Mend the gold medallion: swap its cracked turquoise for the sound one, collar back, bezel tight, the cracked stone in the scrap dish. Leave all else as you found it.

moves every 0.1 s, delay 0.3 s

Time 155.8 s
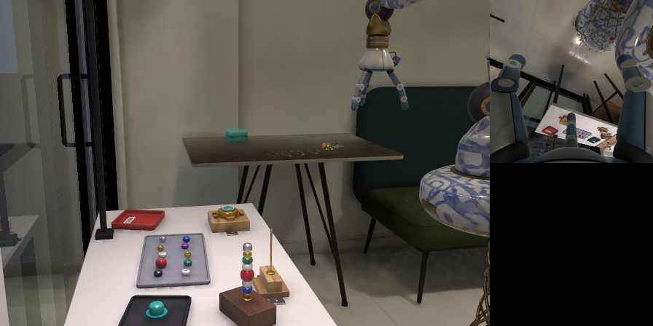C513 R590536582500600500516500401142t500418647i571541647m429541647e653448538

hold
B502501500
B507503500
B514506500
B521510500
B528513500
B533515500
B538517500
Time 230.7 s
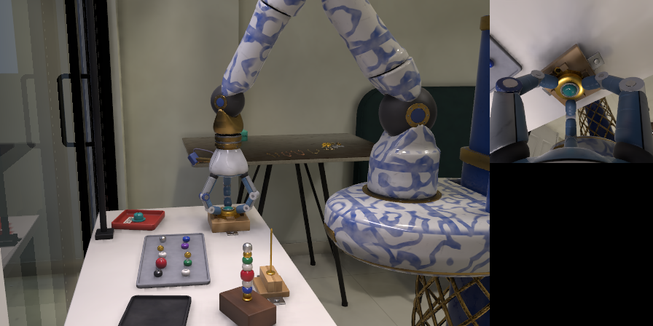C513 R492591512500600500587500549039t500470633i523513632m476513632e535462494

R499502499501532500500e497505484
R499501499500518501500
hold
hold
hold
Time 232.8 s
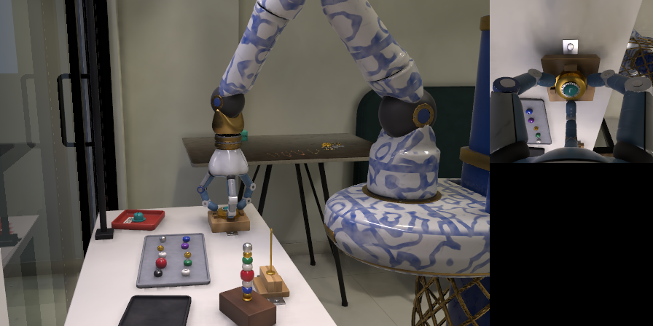C513 R492591512500600500595500468052t500466634i529517635m471516635e534464485

R500499501500445500500
R499500501500445500500
R499500500500445500500
R500500500500445500500
R500500500500445499500
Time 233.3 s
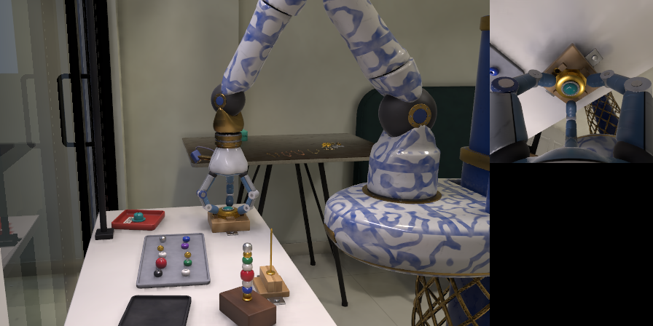C513 R492590512500600500583500556051t500466634i529517635m471516635e536462492

R500500500500445499500
R499500500499445500500
R499500500499445500500
R500500500500445500500
R500500500500445499500
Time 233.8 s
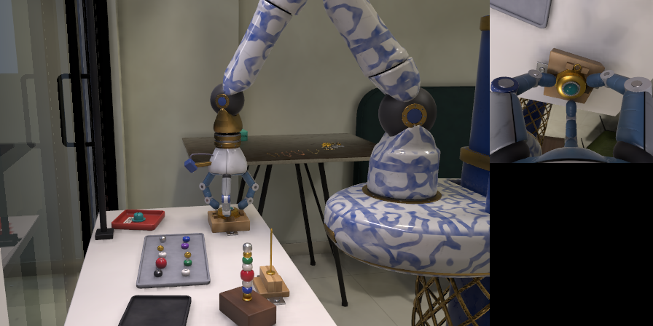C513 R492590512500600501493499600051t500466634i529517635m471516635e537461500

R500499500500445499500
R499500500500445500500
R500500499500445500500e503502518
R500500499500445499500
R500500500500445499500
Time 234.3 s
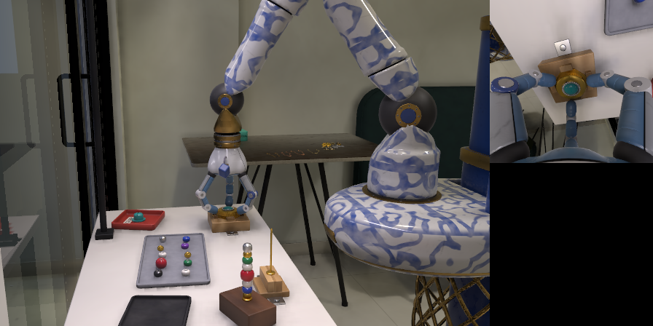C513 R491590512500600500411500545051t500466634i529517635m471516635e538461507

R500500499499445500500
R501500499499446500500
R501500500500445500500
R500500500500445500500
R501500500500445499500
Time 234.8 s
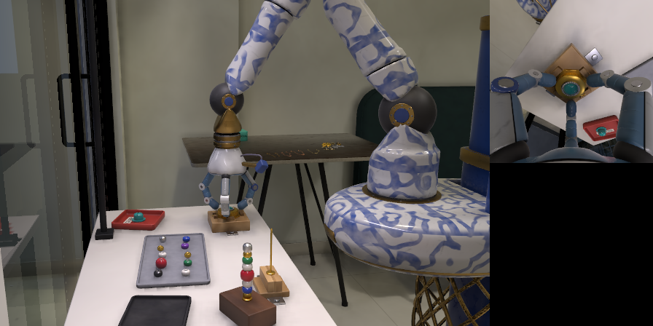C513 R491590512500600500416500446051t500466634i529517635m471516635e540463516

R501500500500445499500
R501501500500445500500
R500500500500445500500e504508521
R501500500500445500500
R500500500500445500500
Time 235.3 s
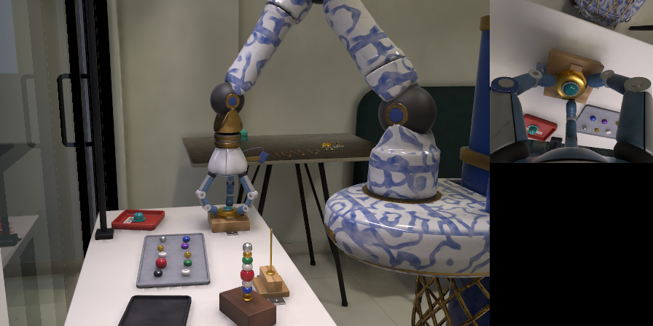C513 R492590512500600500504500400051t500466634i529517635m471516635e542465525

R501500500500445500500
R500500500500450500500
R500500500500459500500
R500501500500471499500
R500502500500481500500
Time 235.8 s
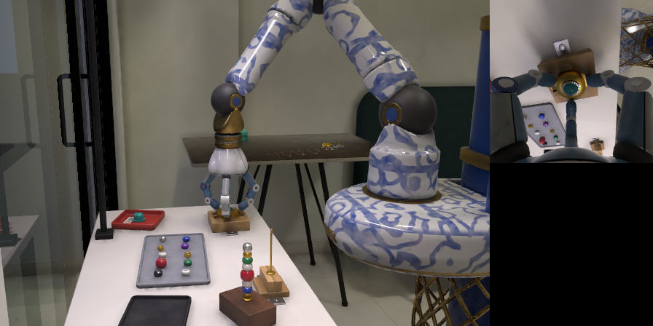C513 R492590512500600500588500453051t500466634i529517635m471516635e544470536

R500503501500489500500
R501503500
R500503500
Rm500501500
hold
